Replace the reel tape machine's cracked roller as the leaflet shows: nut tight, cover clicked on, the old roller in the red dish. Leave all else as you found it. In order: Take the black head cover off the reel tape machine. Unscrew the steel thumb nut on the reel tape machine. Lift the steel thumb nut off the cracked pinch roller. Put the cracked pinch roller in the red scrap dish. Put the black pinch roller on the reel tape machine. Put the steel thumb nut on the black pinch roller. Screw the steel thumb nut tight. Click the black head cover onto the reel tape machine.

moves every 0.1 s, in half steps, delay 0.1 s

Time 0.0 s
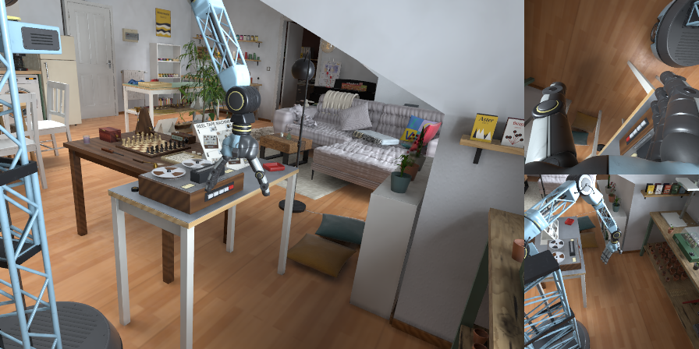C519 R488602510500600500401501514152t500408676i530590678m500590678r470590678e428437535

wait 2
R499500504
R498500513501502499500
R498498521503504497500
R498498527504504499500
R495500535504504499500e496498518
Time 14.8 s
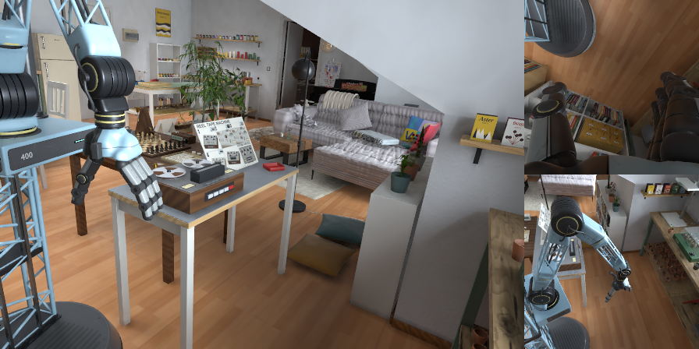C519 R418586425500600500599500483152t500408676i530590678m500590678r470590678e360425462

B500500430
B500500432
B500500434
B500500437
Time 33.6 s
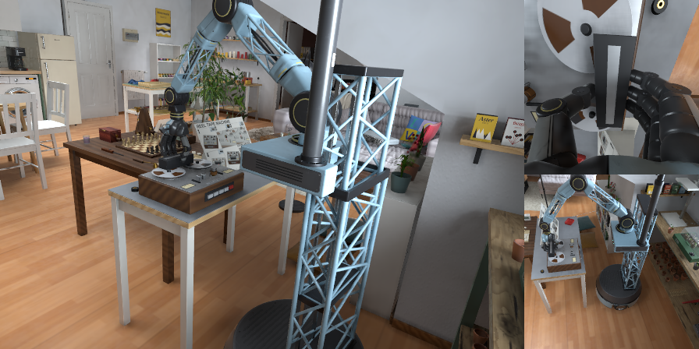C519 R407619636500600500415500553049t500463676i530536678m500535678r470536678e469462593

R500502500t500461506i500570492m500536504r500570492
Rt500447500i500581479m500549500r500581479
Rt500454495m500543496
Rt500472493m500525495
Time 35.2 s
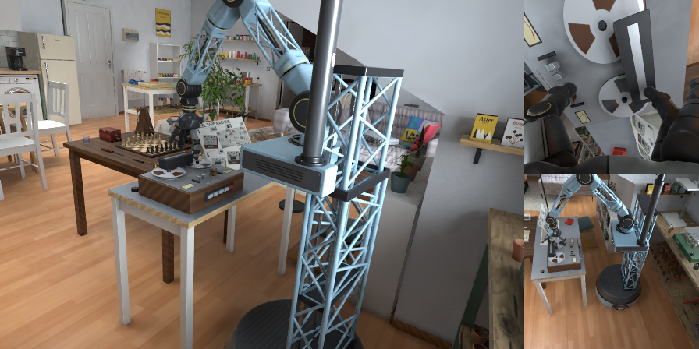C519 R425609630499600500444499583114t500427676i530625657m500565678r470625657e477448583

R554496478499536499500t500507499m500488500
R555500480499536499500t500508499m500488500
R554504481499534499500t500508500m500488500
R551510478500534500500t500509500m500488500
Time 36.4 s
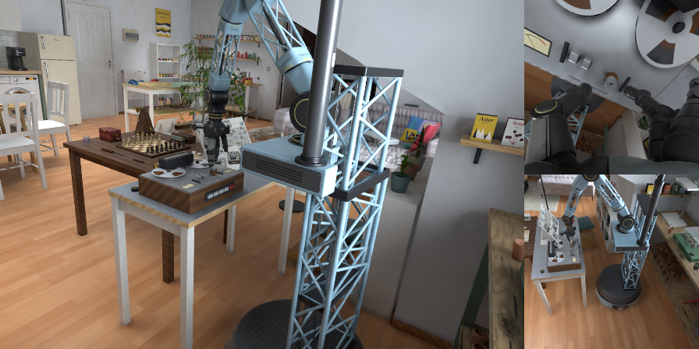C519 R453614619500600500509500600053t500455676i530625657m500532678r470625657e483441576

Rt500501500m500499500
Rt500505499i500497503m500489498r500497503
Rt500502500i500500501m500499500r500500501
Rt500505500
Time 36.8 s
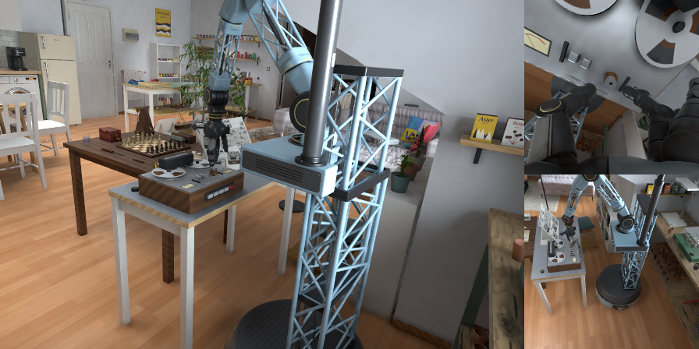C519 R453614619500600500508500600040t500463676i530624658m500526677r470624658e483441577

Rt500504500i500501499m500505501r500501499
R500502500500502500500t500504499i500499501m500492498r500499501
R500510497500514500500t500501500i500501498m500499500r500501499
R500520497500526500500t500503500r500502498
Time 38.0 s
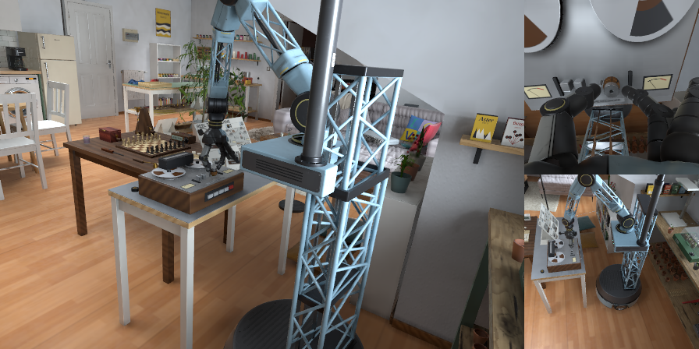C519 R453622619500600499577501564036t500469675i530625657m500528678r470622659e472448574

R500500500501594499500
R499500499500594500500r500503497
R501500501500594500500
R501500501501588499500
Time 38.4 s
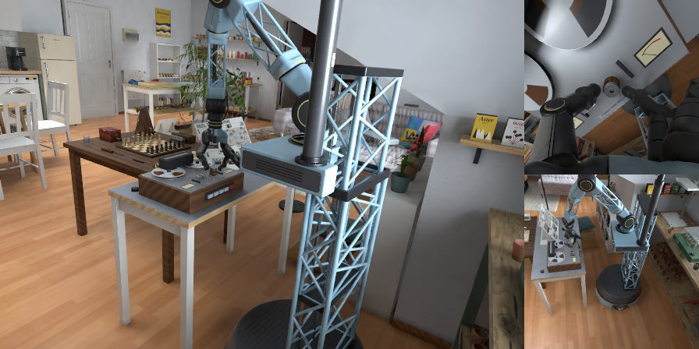C519 R453622619500600499600500496036t500469675i530625657m500528678r470622660e464451565

R500500500501554499500r500503497
R500500500501518499500
hold
hold
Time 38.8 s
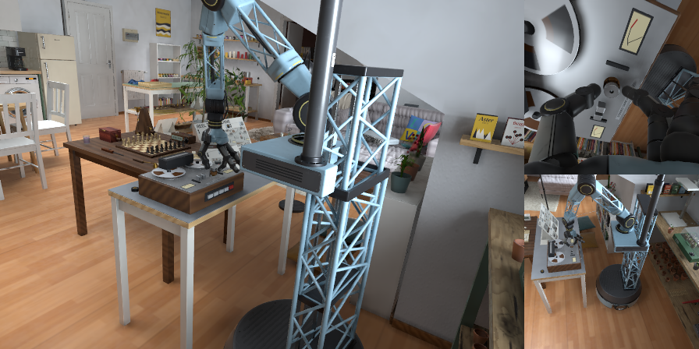C519 R453622619500600500596500471036t500469675i530625657m500528678r470621661e461453561

Rr500503497
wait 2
Rt500503501m500496500r500505496
R500500500500498500500t500506501m500493500
R500500500500496500500t500509500m500490500
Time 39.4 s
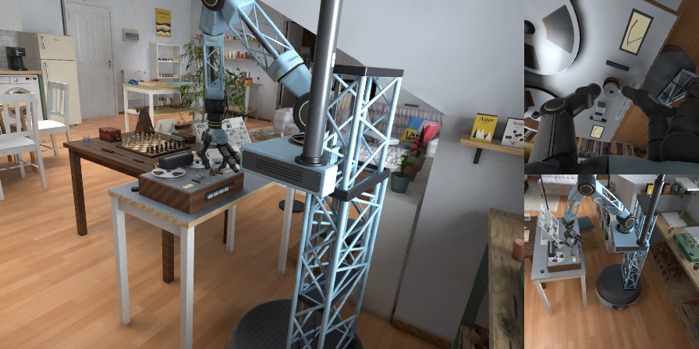C519 R453622619500600500596500472034t500470676i530625657m500527678r470620661e461452561

R500500500500496500500m500495500
R500500500500496500500t500506500m500498500
Rt500505498i500499501m500490496
R500500500500498500500t500517493i500495504m500472488r500499501
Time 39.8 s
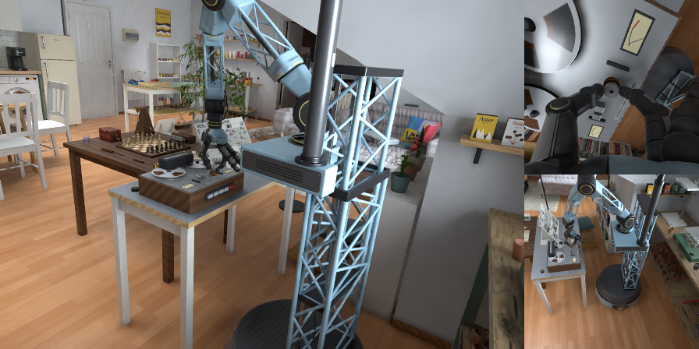C519 R453622619500600500597500475023t500476676i530625657m500522679r470623659e462452562

R500500500500496500500t500527487i500493506m500457477r500495504
Rt500530485i500493506m500453473r500491507
R500498500500496500500t500530485i500492506r500491507
R500498500500488500500i500492506r500492506
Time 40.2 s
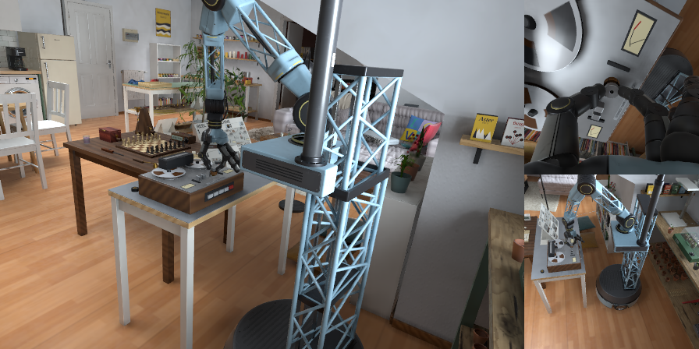C519 R453622619501600500597499477019t500478675i530618663m500520678r470616664e462452562

R500498500500478503500i500492506r500492505
R500498500500470503500i500492505r500492505
R500498500500460500500i500492505r500493504
R500498500500442500500i500493504r500492504
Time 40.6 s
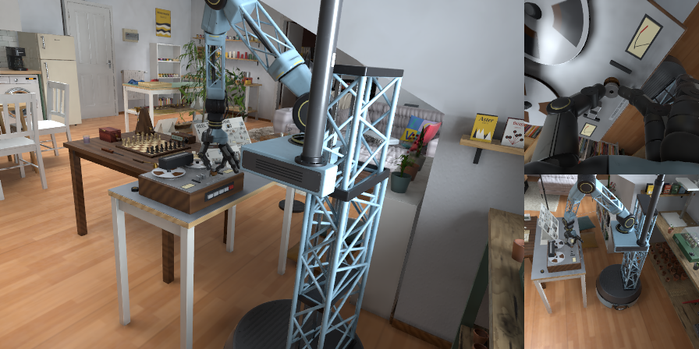C519 R453622619500600500600500494019t500478675i530608670m500520678r470607670e464451565

R500498500500426500500i500493504r500493504
R500498500499410501500i500494503r500493503
R500498500499400501500i500495503r500494503
R500498500499396501500
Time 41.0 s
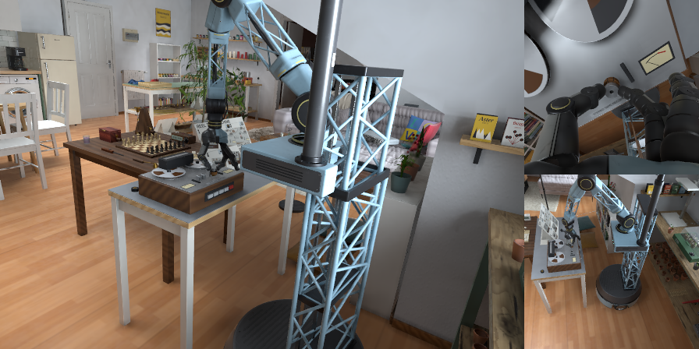C519 R453622619500600500585500552019t500478675i530600674m500520678r470599675e471448573

R500498500500396500500i500496501r500497501
R500498500500396500500i500499500
R500498500499396501500i500499500
R500498500499398501500i500498501
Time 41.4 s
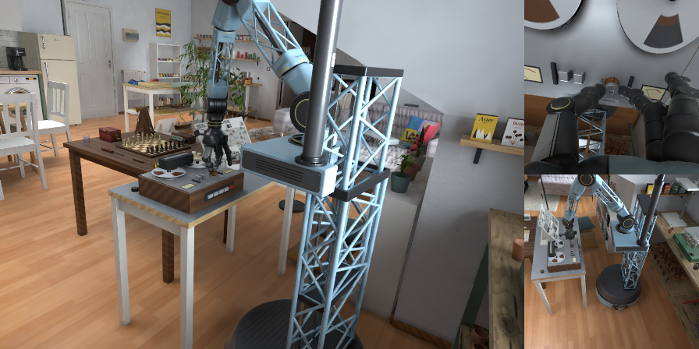C519 R453622619501600501522499598019t500478675i530597675m500520678r470594676e477446580

R500498500499398501500
R500498500497396500500
R500498500497396500500
R500498500499398501500
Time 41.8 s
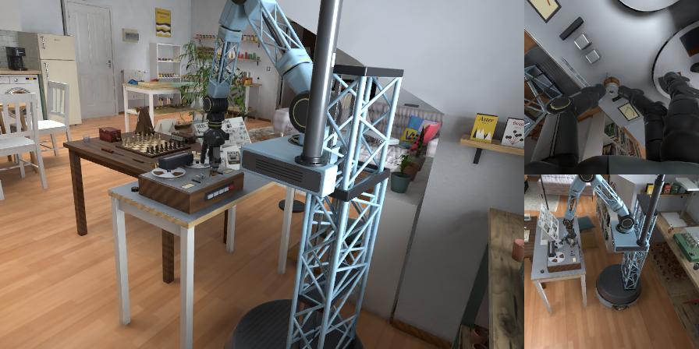C519 R453622619500600500445500584019t500478675i530595676m500520678r470595676e484446588

R500498500500398500500
R500498500500396500500
R499498501499396499500
R499498501497396500500
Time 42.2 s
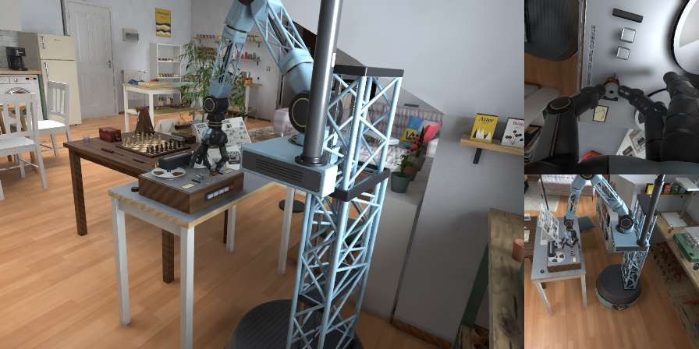C519 R453622619500600501404500529019t500478675i530595676m500520678r470595676e489446593

R497498500499396501500
R499498499500398500500
R499498499500398500500
R497498500500396500500
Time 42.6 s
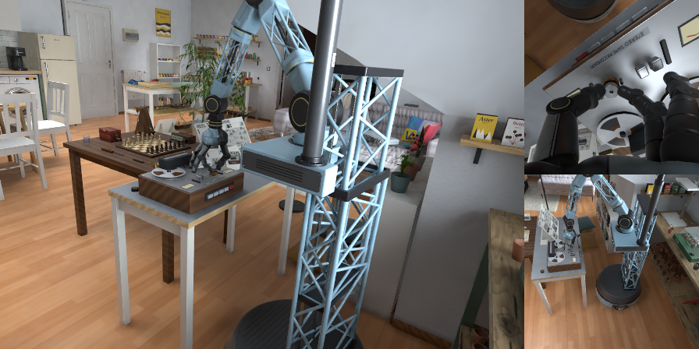C519 R453622619500600500418500443019t500477675i530595676m500519678r470595676e499447603

R497498500500396500500
R497498500500396500500
R497498500500398500500
R497496500499400501500
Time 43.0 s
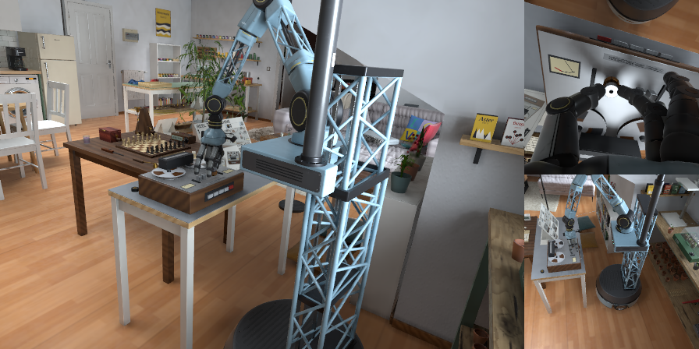C519 R453622619500600500484500401019t500477675i530595676m500520678r470595676e507451612

R496496499499406501500
R496498499500440500500
R496496499500478500500
hold
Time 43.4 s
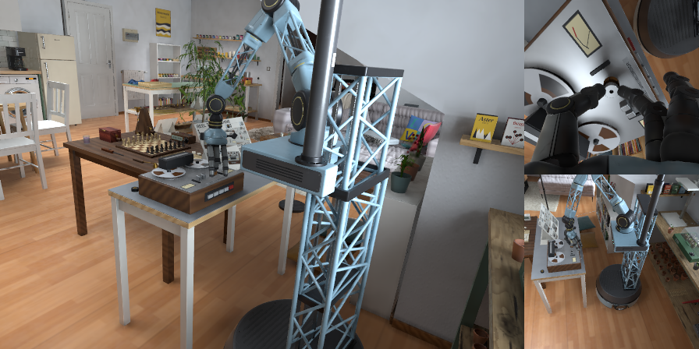C519 R453622619501600500539500408019t500478675i530595676m500520678r470595676e512454618

hold
R500500500500500500500
hold
hold
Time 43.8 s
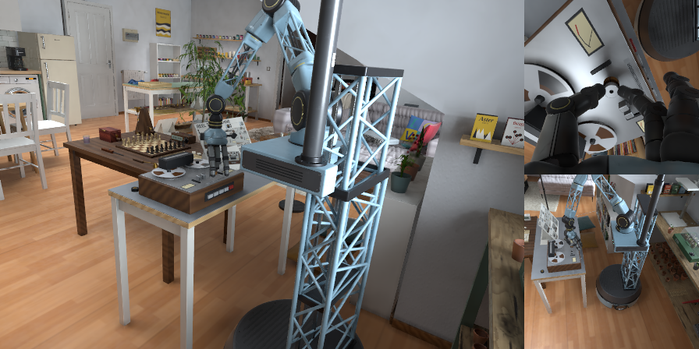C519 R453622619500600500541499409019t500478675i530595676m500520678r470595676e513454618

hold
R500500500500500500500
hold
hold
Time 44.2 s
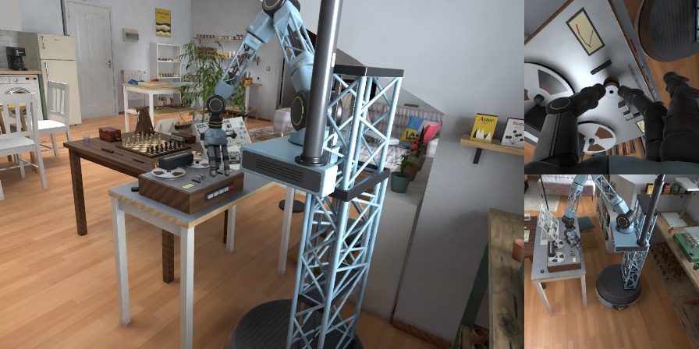C519 R453622619500600499542499409019t500478675i530595676m500520678r470595676e513454618

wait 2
R499498499500506500500t500516494m500475489
R497496497501508501500t500499500m500499500
R497496497501508501500m500501500
R497498497500506500500t500499500
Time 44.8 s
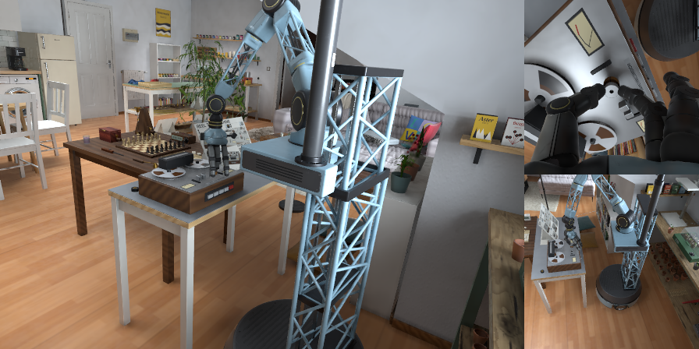C519 R453622619500600500539500408022t500476676i530595676m500521678r470595676e512453617

R499500499500506500500
R500500500500512500500t500499499m500500499
R501500499499544499500t500495500i500502499m500504500r500502499
R501500499499580499500t500493500i500515492m500506500r500515492
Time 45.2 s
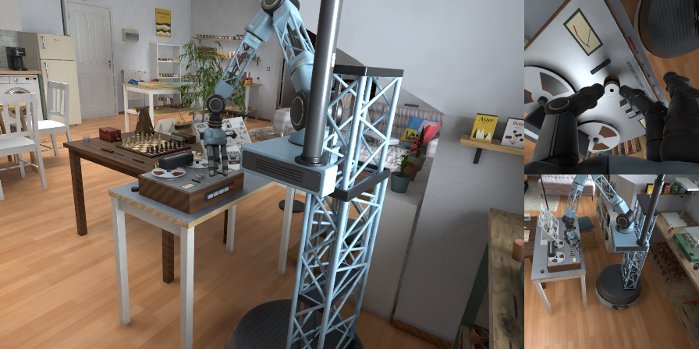C519 R453621619500600500530500405025t500475675i530595676m500523678r470595676e511452616

R500500500501600499500t500493500i500519489r500520489
R500500500501606499500t500497500i500519488m500503500r500517490
R500500500500608500500t500500501i500516489r500514490
R500500500499606499500i500512491r500512491
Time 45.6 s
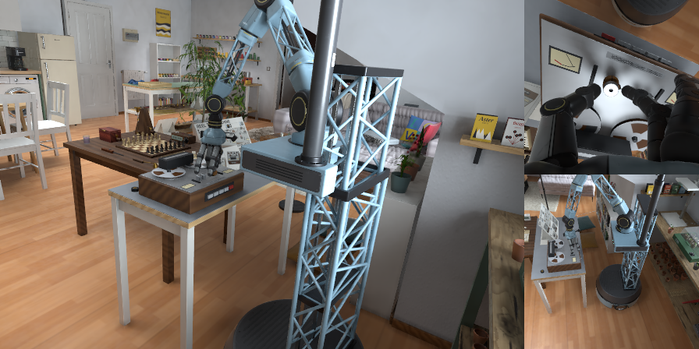C519 R453621619500600500456500410036t500469675i530614666m500528678r470613666e502448607

R500498500500606497500t500501500i500508494
R500500500501606499500i500503497r500506495
R501500499500606500500
R501500499500606500500
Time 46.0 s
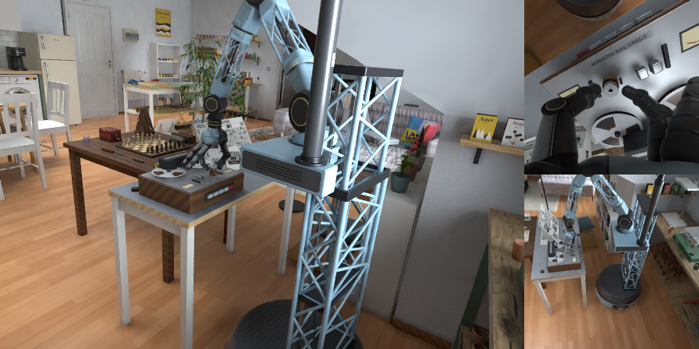C519 R453622619500600500404500471035t500470676i530623658m500528678r470624658e494446598

R500500500501606499500i500501499
R500500500501606499500
R500498500500606500500
R501498501500606500500
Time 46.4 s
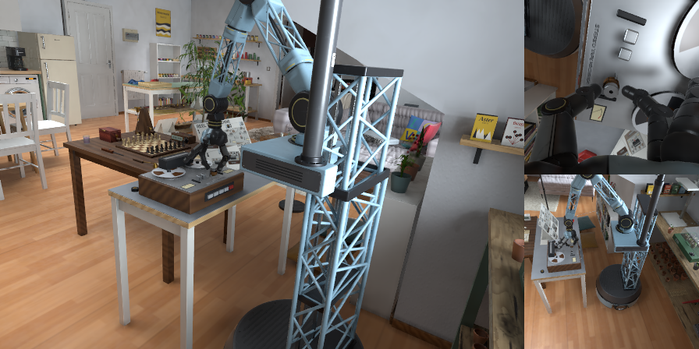C519 R453621619500600500414500551035t500470676i530624657m500528678r470624657e487446590

R500500500500606500500
R499500499500606500500
R500500500501606499500
R501500501501606499500
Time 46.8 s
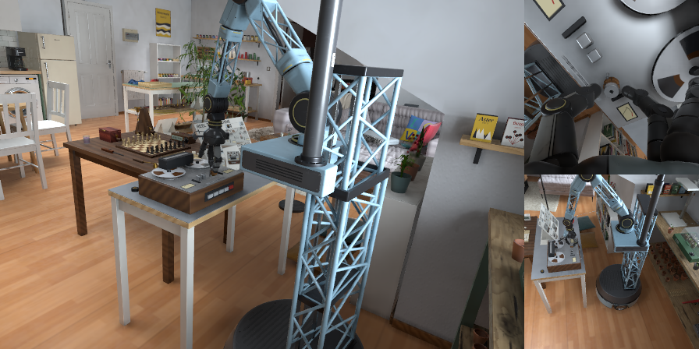C519 R453621619500600500479500598035t500470676i530624657m500528678r470625657e480446583

R500500500500606500500
R500500500500606500500
R500500500501606499500
R499500499501606499500
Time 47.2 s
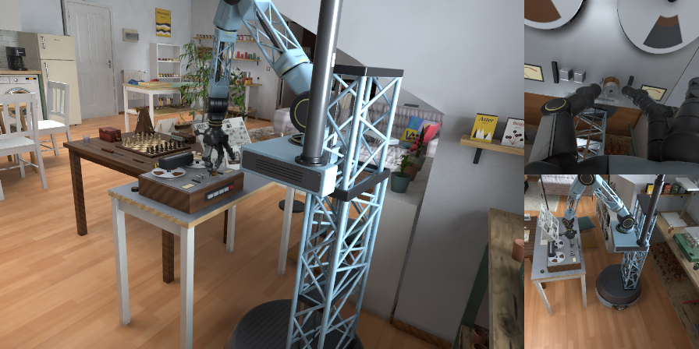C519 R453621619500600500558500581035t500470676i530624657m500528678r470625657e473447574

R500500500500606500500
R501500501500606500500
R500500500501604499500
R499500499501600499500
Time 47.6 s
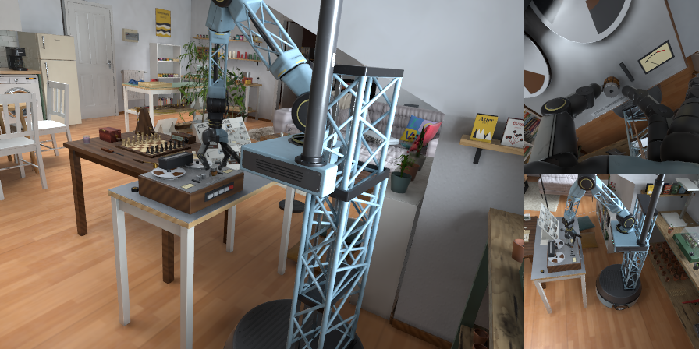C519 R453621619500600499599500513035t500470676i530624657m500528678r470625657e465451565

R500500500501570499500
R501500501500528500500
hold
hold
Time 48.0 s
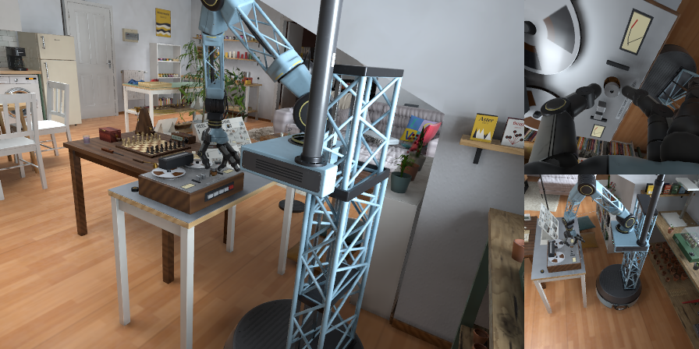C519 R453621619500600500596500471035t500470676i530624657m500528678r470625657e461452561

Rm500499500
R500500500500496500500t500504500m500495500
R501500501t500507500m500492500
R501500501500490500500t500510500m500489500
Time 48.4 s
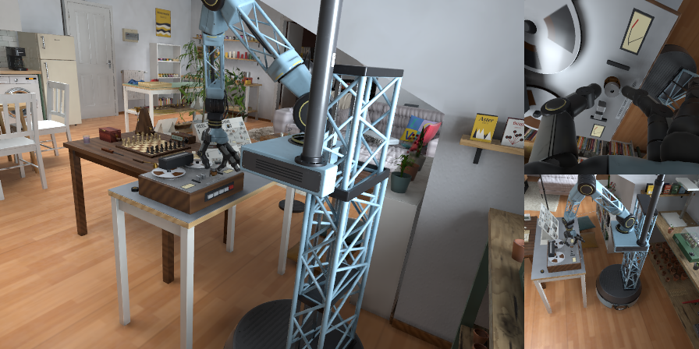C519 R453621619500600500596500473031t500471676i530624657m500526678r470625657e462452561

R501500499500454500500t500504500m500494500
R500500500500416500500m500500499
R501500501500398500500t500504498i500499501m500491496r500498502
R500500500500394500500t500509497i500493506m500484494r500494505
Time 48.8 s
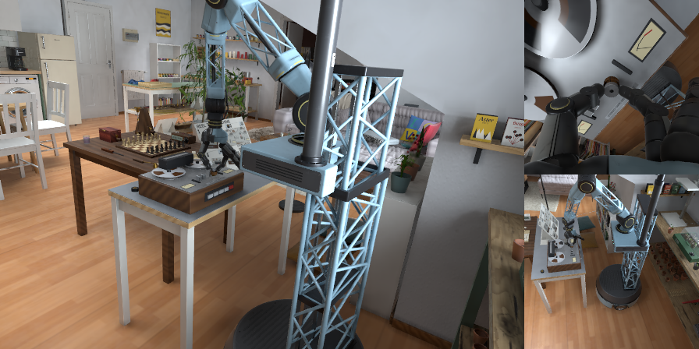C519 R453621619500600500599500516024t500475676i530624657m500522679r470625657e467450567

R499500499500392500500t500514495m500478492r500493506
R500498500499392501500i500492506r500492506
R501498499499392501500i500492506r500492506
R501498499500394500500i500492506r500492506
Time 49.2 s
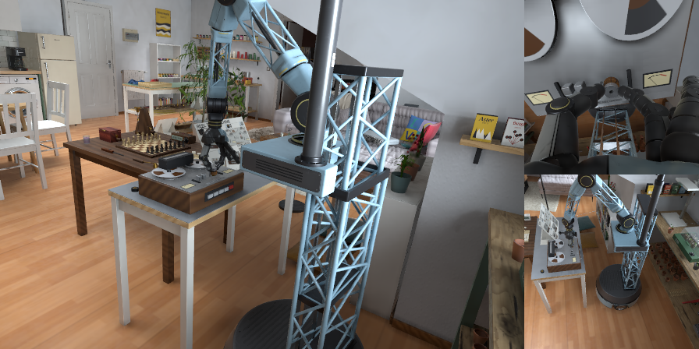C519 R453621619500600500554500584021t500476676i530616664m500520678r470617663e475447577

R501498499500394500500i500492505r500492505
R501500499497394500500i500492505r500492505
R501498499497394500500i500492505r500492505
R500498500500392500500i500492505r500492505
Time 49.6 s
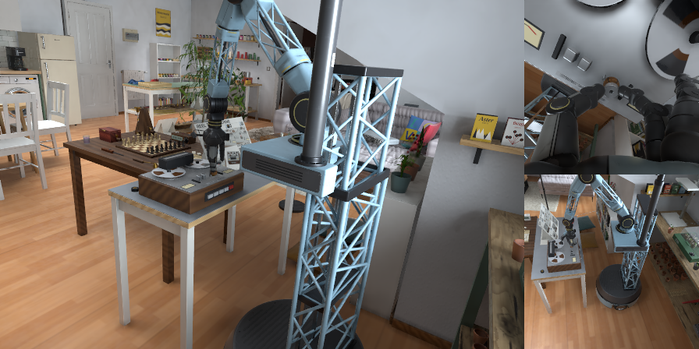C519 R453621619500600500476500597021t500477676i530607670m500521678r470607669e482446584

R500500500500392500500i500492505r500492505
R501498501499394501500i500494503r500492504
R501498501499394501500
R501500501500394500500
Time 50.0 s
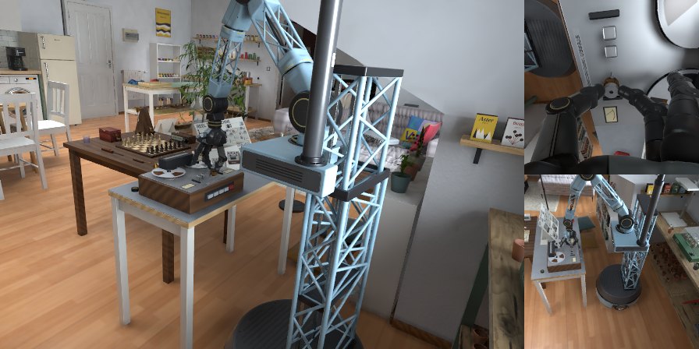C519 R453621619500600500412500547021t500476676i530598675m500520678r470598675e489446592

R500500500500394500500i500498501r500497501
R500498500499394499500
R500498503499392499500
R499500501499392501500
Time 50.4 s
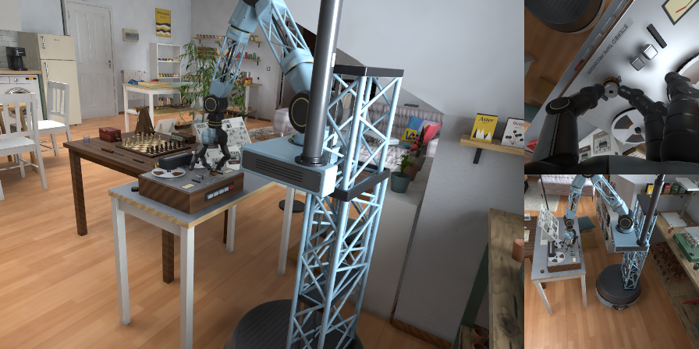C519 R453621618501600500405501467021t500476676i530596676m500520678r470595676e495447600

R499498501499394501500
R499498501500394500500
R499500501500396500500
R497498500499398501500
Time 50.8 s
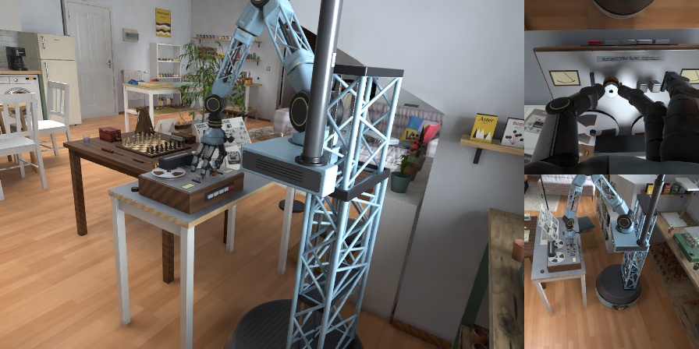C519 R453621619501600500460500408021t500476676i530596676m500520678r470594676e504449609

R497498500499400501500
R497500500500402503500
R497500500501428501500
R497498500500468500500
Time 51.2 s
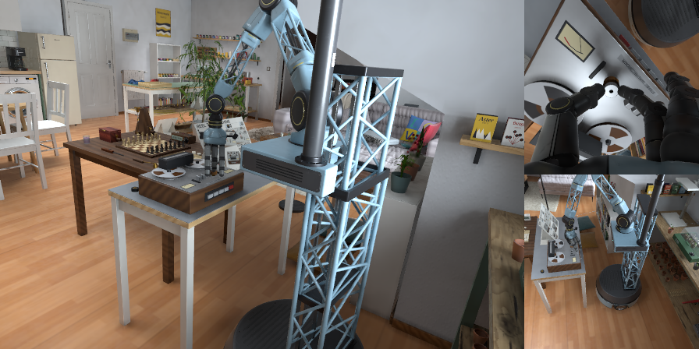C519 R453621619500600500533500405021t500476676i530596676m500520678r470594676e512453617

hold
hold
R500500500500500500500
hold
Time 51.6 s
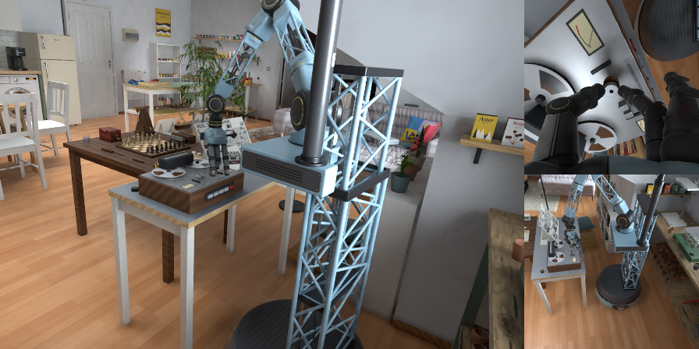C519 R453621619500600500540500408021t500477676i530596676m500521678r470594676e512453617

hold
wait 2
R500500500500500500500
hold
hold
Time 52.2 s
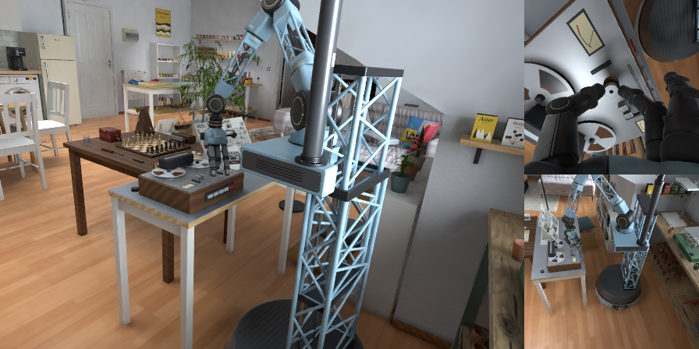C519 R454621619500600500542500409020t500477676i530596676m500520678r470594676e512453617

hold
R497500500500504500500t500509497m500487495
R496498499500508500500t500502499m500497499
R496498499501508501500t500499500m500501500
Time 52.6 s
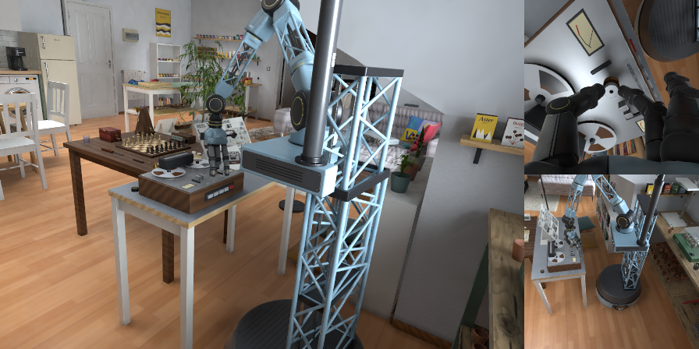C519 R453621619501600500539500408021t500476676i530596676m500521678r470594676e512453617

R497500497501512501500
R499500499500544500500t500499500
R500500500499580499500t500499500m500501500
R500500500500600500500t500496500m500503500
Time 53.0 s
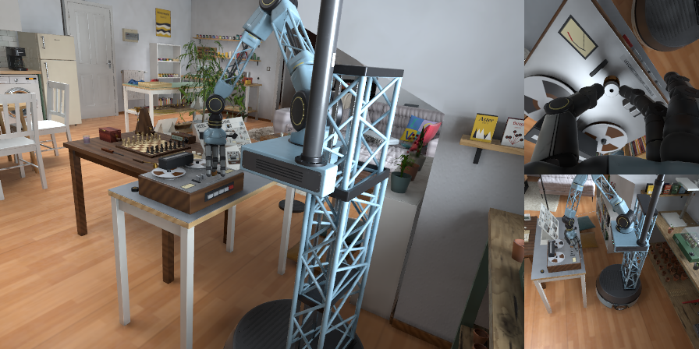C519 R453621619500600500506500400025t500475676i530596676m500523679r470594676e508451613

R501500499500606500500t500493500i500512493m500506500r500513494
R501500499500606500500i500517490m500505500r500520489
R501500501499606499500t500497500i500521487r500522486
R500498500500608497500t500501500i500516489r500515489
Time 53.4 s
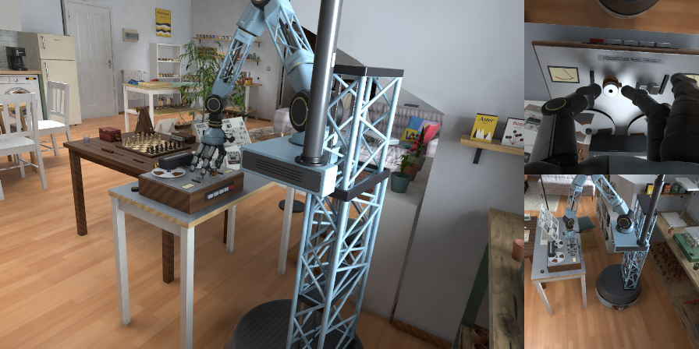C519 R453621619499600500440500420035t500469676i530608669m500528679r470608669e502448606

R500498500501608499500t500501500i500512491r500512491
R500500500501606499500i500508494r500508494
R500500500500606500500r500505496
R500500500500606500500i500502498
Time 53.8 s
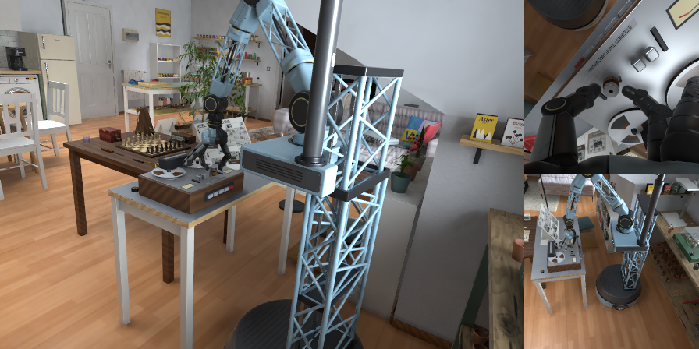C519 R453621619500600500400500501035t500470676i530623658m500528679r470623658e492446596

R501500499500606500500r500501499
R500500500500606500500i500502498
R501500501500606500500i500503497
R500500500500606497500
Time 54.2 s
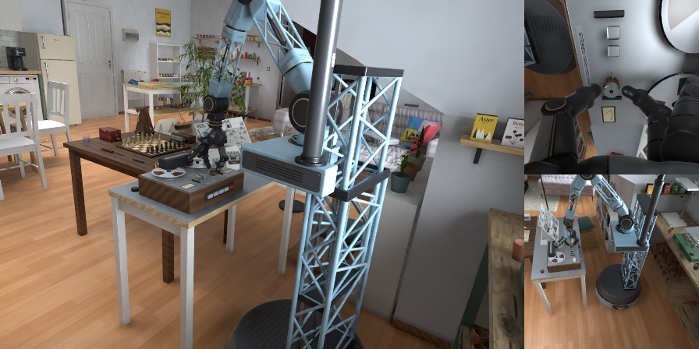C519 R453621619499600500433500575035t500470676i530622659m500528679r470624657e486445589

R500500500500606497500
R500500500500606500500
R500498500501606501500
R500498500501606499500
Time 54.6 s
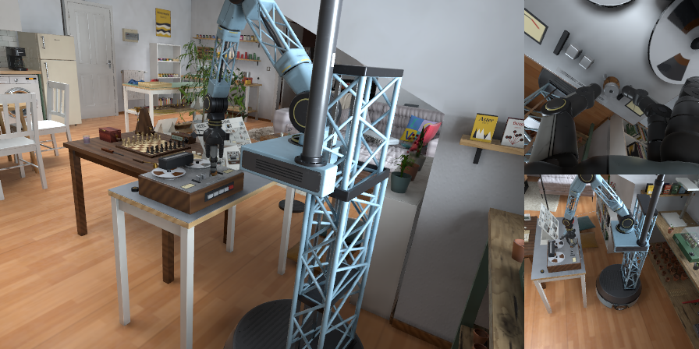C519 R453621619499600500510500600035t500470676i530622659m500528679r470624657e479446581

R500500500501606499500
R500502500501606499500
R503500500500606500500
R500500500500606500500
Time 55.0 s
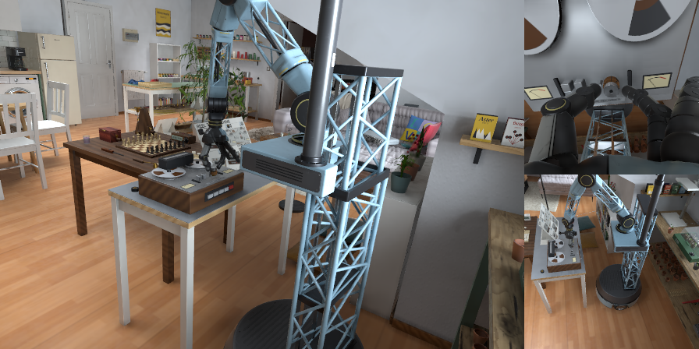C519 R453621619500600500580500560035t500470676i530622659m500528679r470624657e471448572

R500500500501606499500
R499500501501606499500
R500500500501602499500
R500500500500570500500
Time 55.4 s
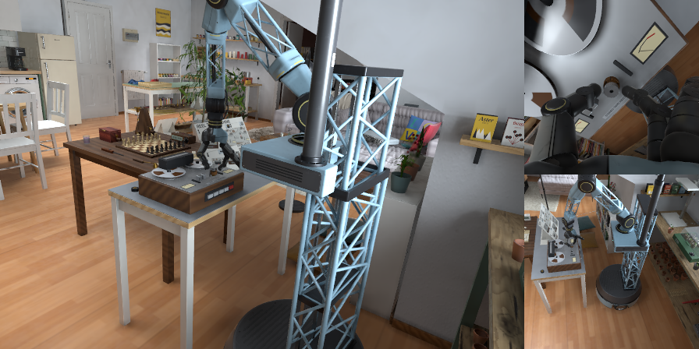C519 R453621619500600500599500484035t500470676i530622659m500528679r470624657e462452562

R500500500500528500500
hold
R500500500
Rt500501500i500503497m500498500
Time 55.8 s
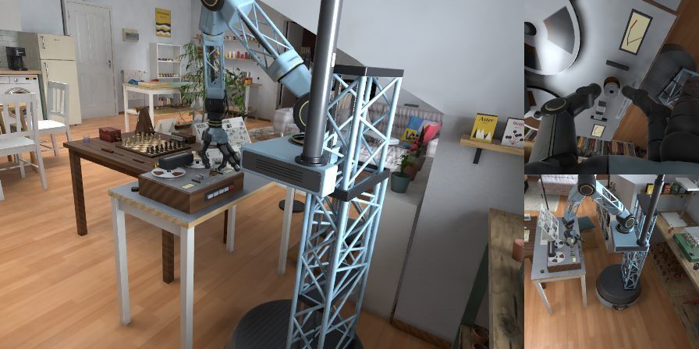C519 R453621619500600500596500471035t500470676i530622659m500528679r470624657e461453560

Rt500504500m500495500
R501500501500496500500t500508500m500491500
Rt500510500i500503497m500494499
R500500500500496500500t500505500m500494499
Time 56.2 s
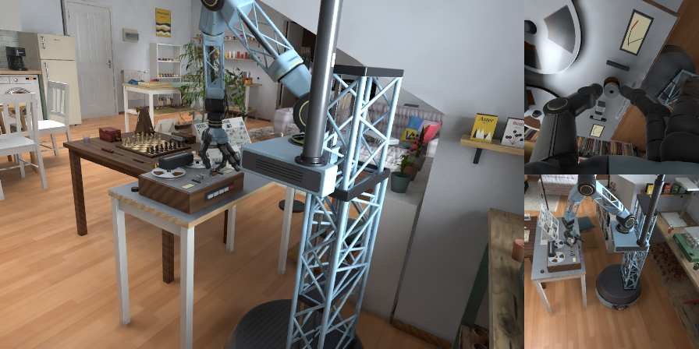C519 R453621619500600500596500473024t500475676i530621660m500522679r470624657e461453561

R499500499500466500500t500501500m500497499
R501500499500426500500t500505498i500502498m500489497r500497502
R503500500500402500500t500510496i500498501m500481493r500493506
R501500501500394500500t500513495i500494505m500478491r500493506
